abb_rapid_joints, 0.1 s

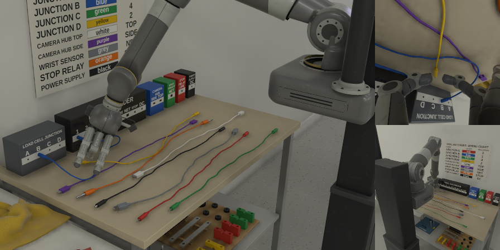R joints -15 65 14 88 -9 7 -107, 671 334 37, 29 31 -91, -65 76 5, 20, tips 0 -23 157, 30 124 157, 0 20 160, -30 124 157. Torso joints 945. Base. Camera -388 1323 761, 52 -76 -40, -82 -58 3
MoveAbsJ [-14.8,65.2,13.9,87.6,-8.6,6.6,-106.6], vmax, fine, tool0;
g_MoveTo 20.0;
Set_thumb [0.0,-22.9,157.4];
Set_index [30.3,124.5,157.0];
Set_middle [0.0,20.4,159.9];
Set_ring [-30.3,124.3,157.0];
Set_torso [945.1];
Set_base [0.0,0.0,0.0];

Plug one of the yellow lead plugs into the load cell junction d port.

MoveAbsJ [-15.1,68.3,13.7,85.3,-8.9,5.6,-106.2], vmax, fine, tool0;
g_MoveTo 19.9;
Set_thumb [0.0,-23.1,157.4];
Set_index [30.3,125.1,156.8];
Set_middle [0.0,20.5,159.8];
Set_ring [-30.3,124.2,157.2];
Set_base [-0.1,0.0,0.0];
